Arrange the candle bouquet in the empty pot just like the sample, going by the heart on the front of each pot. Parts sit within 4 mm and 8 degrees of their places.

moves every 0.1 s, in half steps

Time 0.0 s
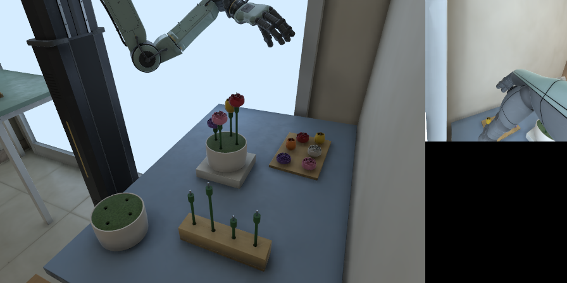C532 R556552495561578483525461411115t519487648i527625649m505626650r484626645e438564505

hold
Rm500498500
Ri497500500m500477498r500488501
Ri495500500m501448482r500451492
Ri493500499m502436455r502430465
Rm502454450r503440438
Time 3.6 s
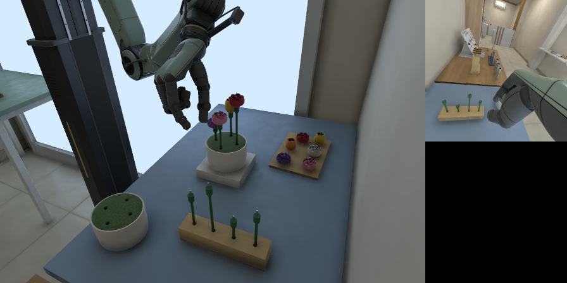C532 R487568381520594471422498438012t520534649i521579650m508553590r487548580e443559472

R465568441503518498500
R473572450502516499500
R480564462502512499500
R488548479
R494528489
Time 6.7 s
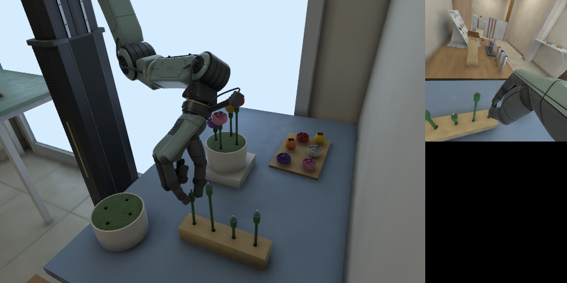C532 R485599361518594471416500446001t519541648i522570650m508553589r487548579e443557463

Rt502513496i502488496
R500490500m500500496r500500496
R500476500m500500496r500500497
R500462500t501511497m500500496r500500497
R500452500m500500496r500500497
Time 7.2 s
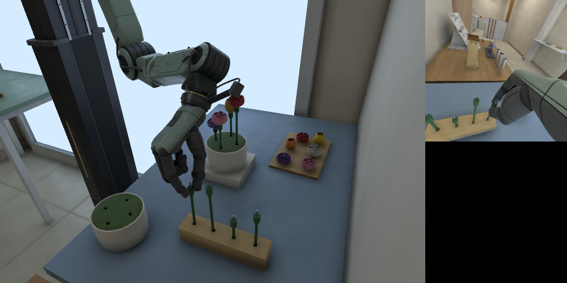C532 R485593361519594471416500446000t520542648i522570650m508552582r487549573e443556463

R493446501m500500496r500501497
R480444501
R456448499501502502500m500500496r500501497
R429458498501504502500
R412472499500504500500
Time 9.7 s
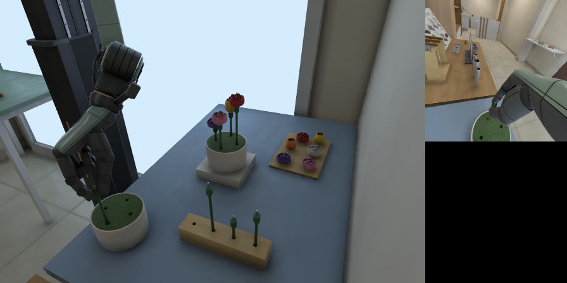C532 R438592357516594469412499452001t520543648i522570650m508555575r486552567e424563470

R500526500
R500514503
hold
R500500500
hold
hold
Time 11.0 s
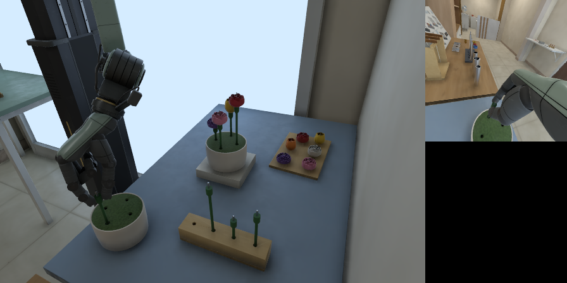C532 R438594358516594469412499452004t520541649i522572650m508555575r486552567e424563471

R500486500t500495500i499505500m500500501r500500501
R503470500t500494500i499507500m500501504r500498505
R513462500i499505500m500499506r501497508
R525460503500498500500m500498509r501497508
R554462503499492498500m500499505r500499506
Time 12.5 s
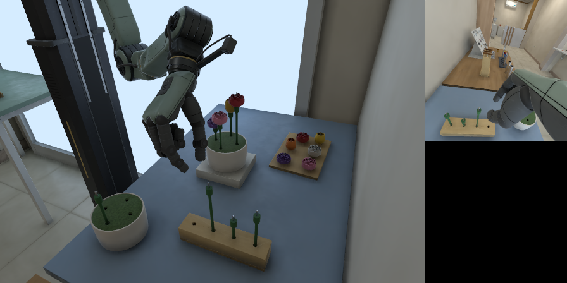C532 R488577361527592473430499428012t520534649i521578650m508553590r487548580e441557464

R506500501
hold
hold
R508506491
R518514481
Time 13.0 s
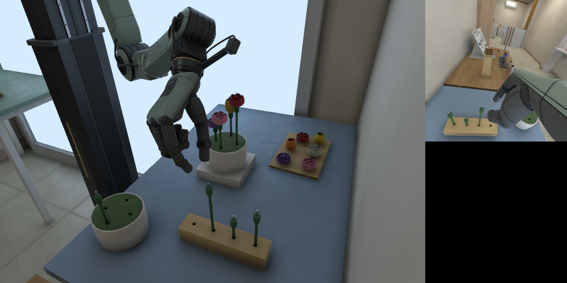C532 R490577360528592473430500428012t520534649i521578650m508553590r487548580e442557463

R526526474
R528538475500498500500
R518542483
R506540495
R500532500
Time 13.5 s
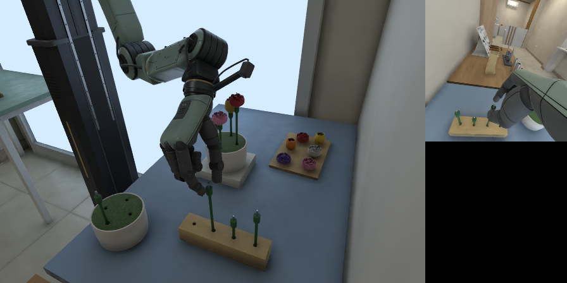C532 R495587355528592473431500428012t520534649i521578650m508553590r487548580e444555460

R498524501
R500512500
hold
hold
hold
Rt499503500i500496500
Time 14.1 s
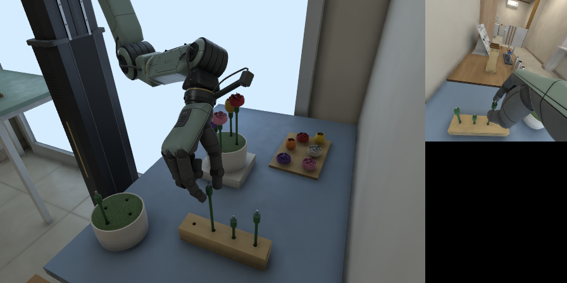C532 R495590355528592473431500428012t520534649i521578650m508553590r487548580e444556461

Rt499504500i500494500
Rt500504500
Rt500504500i501494500
Rt500504500i501494500
Rt500504500i501494500
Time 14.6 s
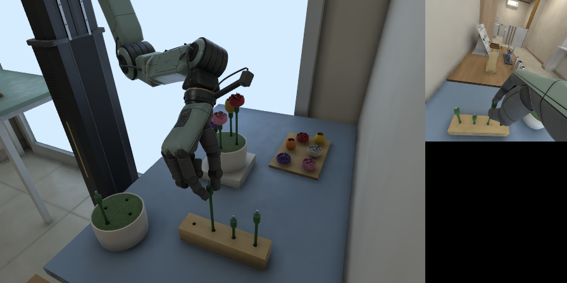C532 R495590355528592473431500428003t520540649i521570651m508553590r487548580e444556461

Rt500501500i500498499
Rt501505498i501494497m500499498r500500499
Rt501510497i502490496m500499496r500500496
Rt501513496i502487496
R500492500i502488496m500500496r500500496
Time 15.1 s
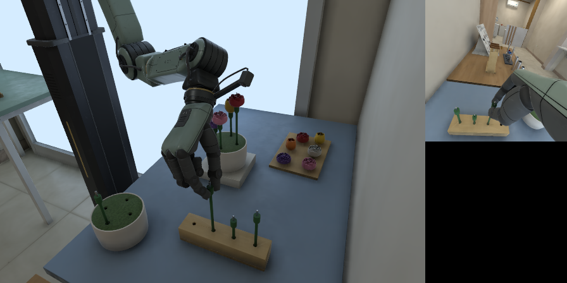C532 R495590355528592473431500428000t520541648i522568650m508552586r487548576e444556461

R500476500m500500496r500500497
R500462500m500500496r500500497
R500454500m500500496r500501497
R491454502
R478458505500502500500m500500496r500501497
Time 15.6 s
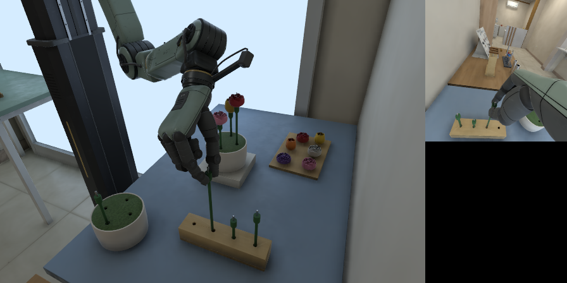C532 R494580355528592473431500428000t519541648i522568650m508552581r487549572e445555460

R455464511500506500500
R428470516500510500500t502512496m500500497r500501497
R412474519498512501500m500501498
R407478521500514503500
R405484522500516503500m500502499r500502499
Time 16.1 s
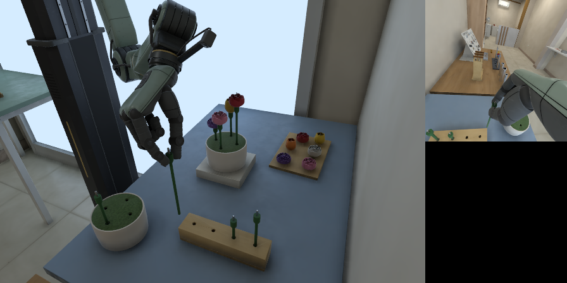C532 R475572360525592470424499434001t519541648i522568650m508553577r487550568e437559464

R404488520498518504500
R405490519498516504500
R410494518498512501500
R424498517500510503500
R446502512
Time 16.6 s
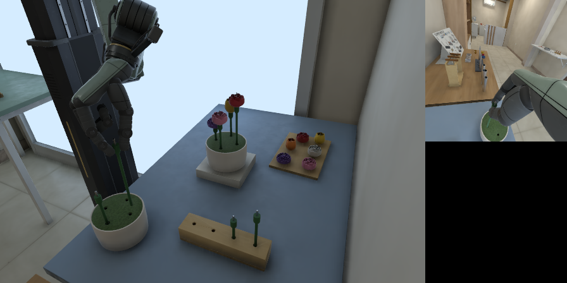C532 R449569365519592465417497445001t519541648i522568650m508555576r487552567e428563471

R471504505
R490504503500500500500
hold
hold
hold
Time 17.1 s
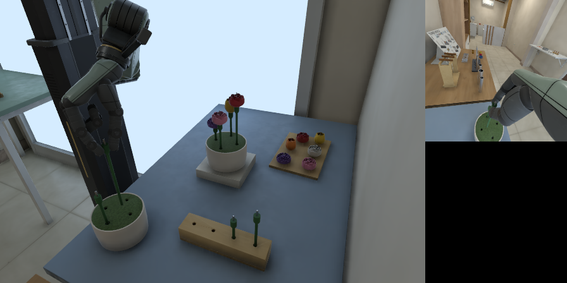C532 R445570366519592465416496445001t519541648i522568650m508555576r487552567e426563473

R511506491t503512497
R522512485
R518520488
R509526495500500497500
R503526500
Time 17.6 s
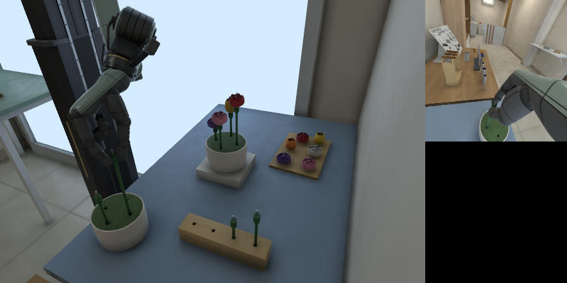C532 R449575363520592466416498445002t520541648i522568650m508555576r487552567e427563472

R498524501
R498532501
R500538500
R500534500
R500526500
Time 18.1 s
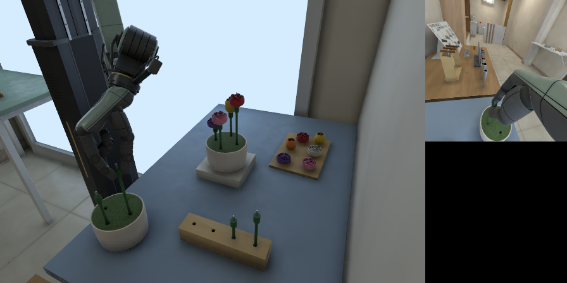C532 R449584363520592466416498445002t520541648i522568650m508555576r487552567e425564475

R500514500
R500504500
hold
hold
Rt501506498i500495498
R500502500t499500500i500499500
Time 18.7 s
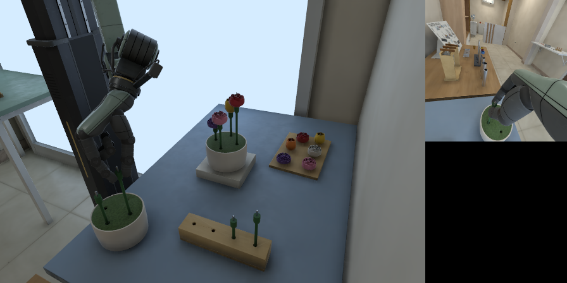C532 R449585363520592465416498445002t520540648i522568650m508555576r487552567e425564476

Rt500499500i500501500
R500500500
Rt500499500i500501500
R500498500t500499500i500501500
R500486500t500495500i499505500m500500501r500500501
R502472499t500494500i499508500m500501504r500498505
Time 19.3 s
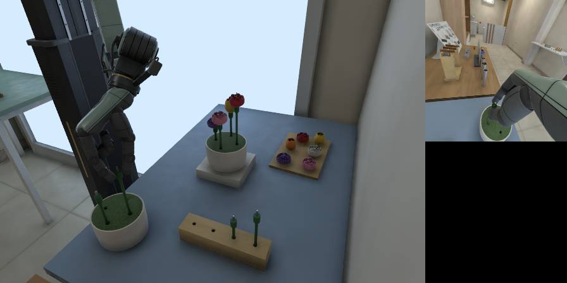C532 R449583363520592465416498445008t520536649i521572650m508555577r487552568e425564475

R506462498t500496500m500498508r500499506
R514460499t500499500m500496507r500499506
R539472497m499498507r500499506
R566490493m499500506r500498505
R582510491502498499500r500498504
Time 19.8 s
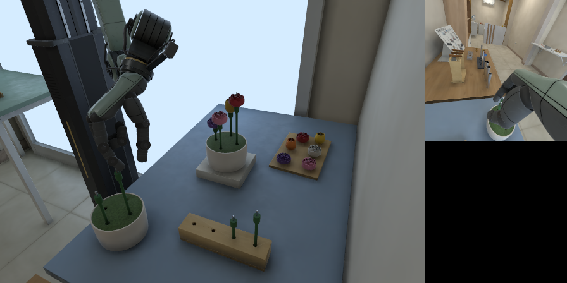C532 R460576362520592465416498445012t520534649i521578650m508552588r487549578e430562470

R591524489502496499500
R594532489502496499500
R592536491502496499500r500500501
R591540492
R588544491502498499500
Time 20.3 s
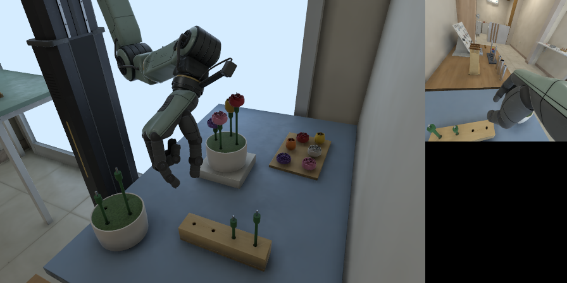C532 R486586359521592467418499443013t520534649i521578650m508552589r487548580e442557463

R582544491500496497500
R573540493500496497500
R555530495
R533520497
R516510500
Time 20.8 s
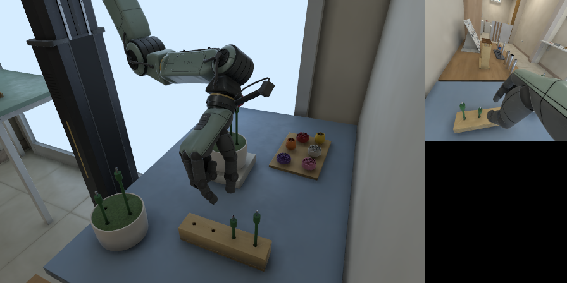C532 R501595358522592468419500441013t520534649i521578650m508552589r487548580e451552459

hold
hold
R499500498
hold
R502500499
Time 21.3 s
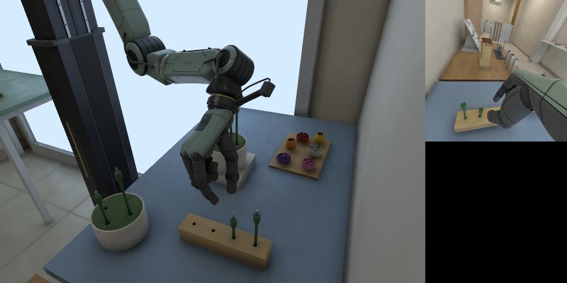C532 R502595358523592468419500441013t520534649i521578650m508552589r487548580e451552459

R507504489
R515512478
R522526470
R522540470
R515544480
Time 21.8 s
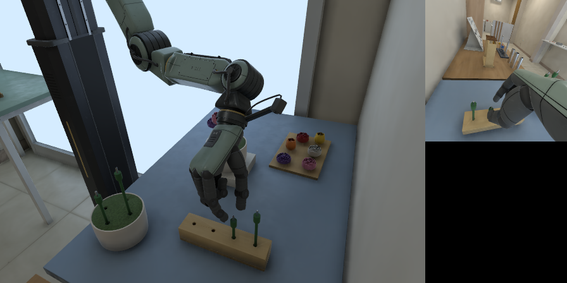C532 R506602351523592468419500441013t520534649i521578650m508552589r487548580e456547453

R505540493
R500532500
R500524500
R500512500
R500504500
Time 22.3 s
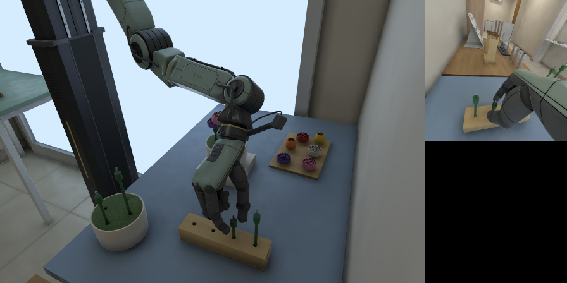C532 R507609350523592468419500441013t520534649i521578650m508552589r487548580e457545452

hold
hold
Rt500502500i500498500
Rt500505500i500495500
Ri500495500
Rt499504500i500494500
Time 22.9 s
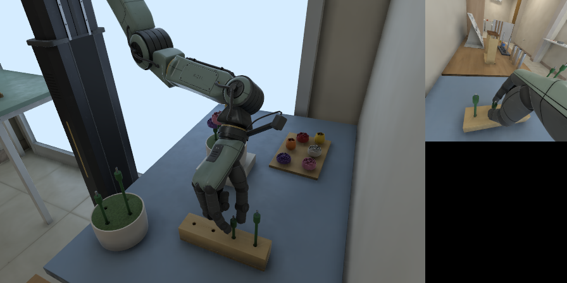C532 R507609350523592468419500441006t520538649i521574650m508552589r487548580e457545452

Rt500504500i501494500
Rt500504500i501494500
Rt500504500i501494500
Rt500503499i500496499
Rt501508498i501492497m500500497r500500497
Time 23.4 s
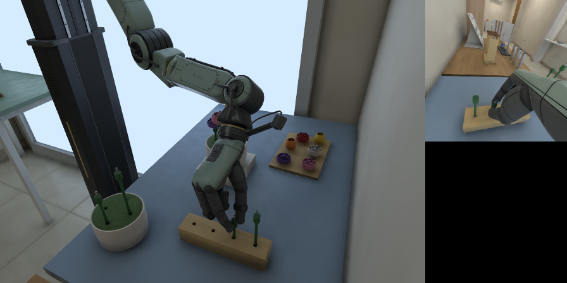C532 R507609351523592468419500441002t519540649i521569651m508552589r487548580e457545452

Rt501513496i502488495m500500496r500500496
R500498500
R500484500t501514496i502487496m500500496r500500496
R500468500t502514496m500500496
R500454500r500500497
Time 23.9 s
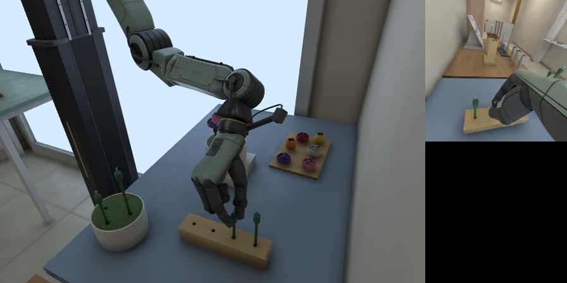C532 R507604351523592468419500441000t519541649i522568651m508553583r487548574e457546452

R497448502m501500496r500501497
R486448508
R470448516500502500500m500500496r500501497
R450448527
R435446537500504500500m500501497r500501497
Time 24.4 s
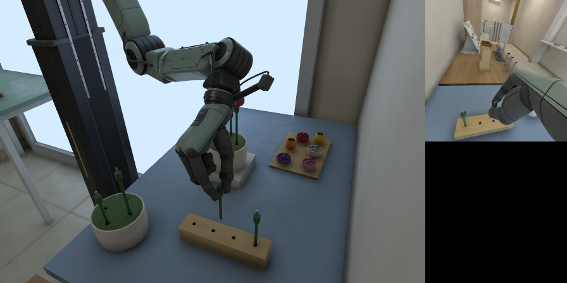C532 R498589355523592468419500442000t519541649i522568651m508553578r487550570e452551456

R423450538501506502500
R417454538501506502500
R415458537501506502500r500501499
R411464535500506503500
R405472532498506501500
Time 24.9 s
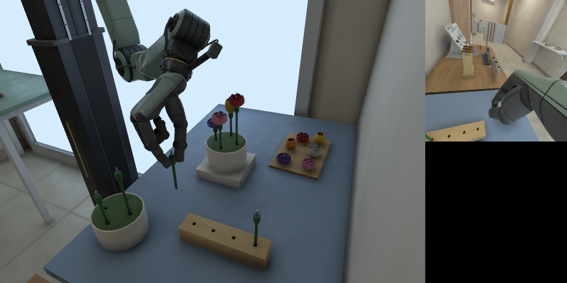C532 R475577366521592467416499446001t519541649i522568651m508554576r487551567e439559466

R402482527498506501500
R401494520501508502500
R402504514501508502500
R405518506500506503500
R412530499500504503500
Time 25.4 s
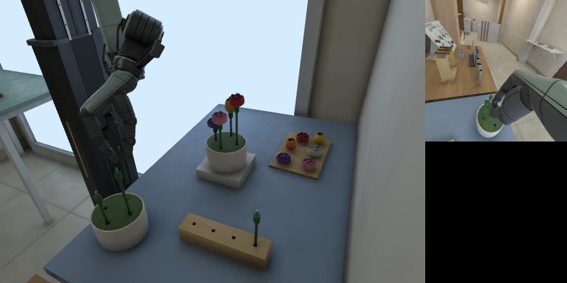C532 R447578370518592466413499451001t519541649i522568651m508554576r487551567e426564476

R421540491500504503500
R431546484
R451542483500502500500
R470532488
R487516493498502501500
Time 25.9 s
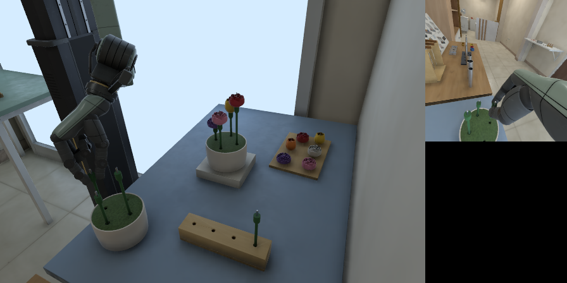C532 R433589367517592466412499452001t519541649i522568651m508554576r487551567e420565481

R496504498
hold
hold
R503510508497500500500
R505520516496500498500
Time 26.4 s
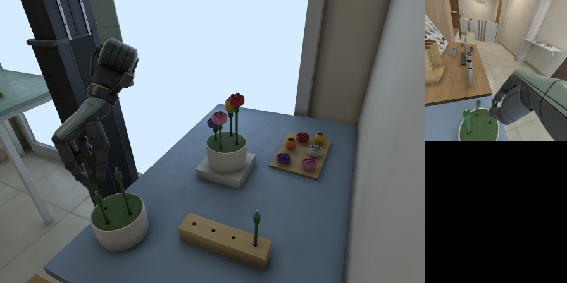C532 R433590367517592464412498453001t519541649i522568651m508554576r487551567e420566482

R504524515496500498500
R501524507
R498524501
R499524498t503513496
R500532500
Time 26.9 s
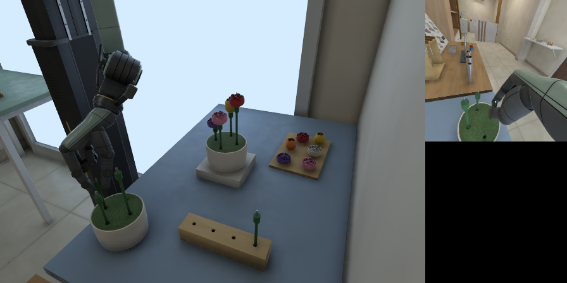C532 R434597369518591463412498453001t519541649i522568651m508554576r487551567e418566486

R500538500
R500532500
R500522500
R500512500
hold
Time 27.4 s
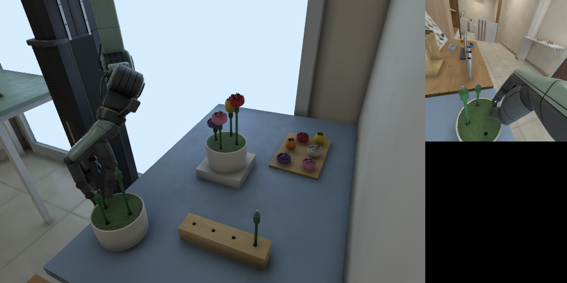C532 R434604369518591463412498453001t520541649i522568651m508554576r487551567e418566487

hold
hold
R500502500t502510497i502490496
Rt501503499i501497499
Rt500499500i500501500
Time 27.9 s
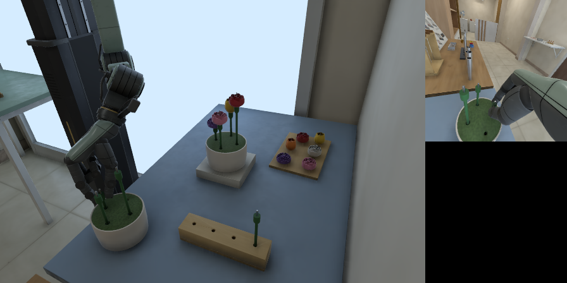C532 R434604369518591463412498453002t520541649i522569651m508554576r487551567e418566487

hold
Rt500499500
R500498500i500501500
R500484500t500497500i499503500
R502468499t500493500i499509499m500499503r500499504
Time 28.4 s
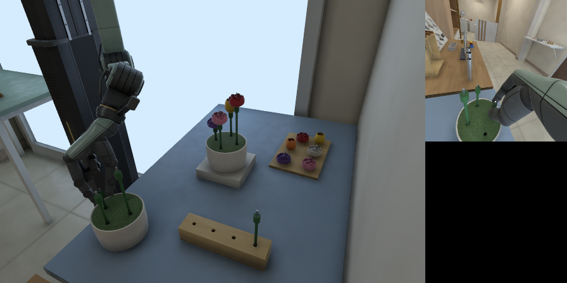C532 R434601369518591463412498453006t520538649i521572651m508554576r487551567e418566487

R503446500t500493500m500497505r500497507
R507430499500498500500t500496500m500499509r500497508
R515422496t500501500i500502500m500501506r500499507
R525422493500498500500m500500504r500500505
R541430490500496500500t500501500i500499500m499500503r500500504
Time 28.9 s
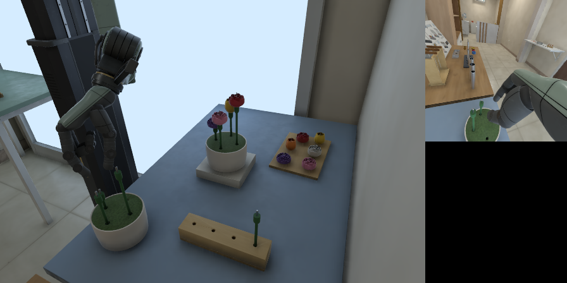C532 R438582368519591463413498452013t520534649i521579650m509552585r487548578e421565482

R554440488503494500500m499500503
R570454485503494500500
R583466482502494499500m500500503
R593482479502494499500m500500502
R599494477502494499500
